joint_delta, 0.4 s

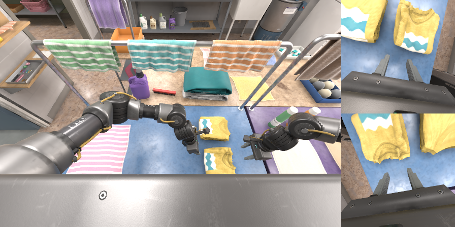R joints 57 72 -97 123 -53 -22 41, 299 -385 957, 1 16 -99, 100 -1 0, 48. L joints 60 -4 -101 89 -53 -24 82, 328 -144 937, -9 -41 -91, -100 1 10, 46. Torso joints 944. Base. Head 0 58. Camera 119 -1 1626, 53 0 -85, 0 -100 0

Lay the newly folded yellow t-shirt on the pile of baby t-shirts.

R497511503488511518477497 L495486502479505506491500 B500500500 E500500
